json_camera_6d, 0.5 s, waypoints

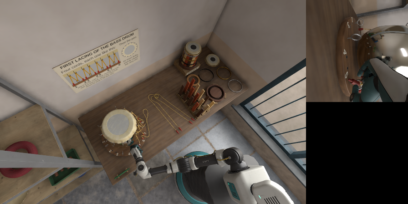R -123 375 1313, 26 -33 91, -84 -54 4, 13, tips 17 27 107, 17 67 108, 7 44 75, -10 40 66, -21 39 60. Base. Camera 1405, 3 -38 -92
{"arm": {"position": [-0.123, 0.375, 1.313], "rotation": [-0.478, 0.774, 0.414, -0.840, -0.541, 0.041], "gripper": 0.013, "thumb": [0.017, 0.027, 0.107], "index": [0.017, 0.067, 0.108], "middle": [0.007, 0.044, 0.075], "ring": [-0.010, 0.040, 0.066], "little": [-0.021, 0.039, 0.060]}, "base": [0.000, 0.000, 0.000]}

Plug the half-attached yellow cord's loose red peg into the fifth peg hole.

{"arm": {"position": [-0.117, 0.362, 1.333], "rotation": [-0.461, 0.764, 0.451, -0.845, -0.533, 0.041], "gripper": 0.013, "thumb": [0.017, 0.027, 0.107], "index": [0.017, 0.067, 0.108], "middle": [0.007, 0.044, 0.075], "ring": [-0.010, 0.040, 0.065], "little": [-0.021, 0.039, 0.060]}, "base": [0.000, 0.000, -0.001]}
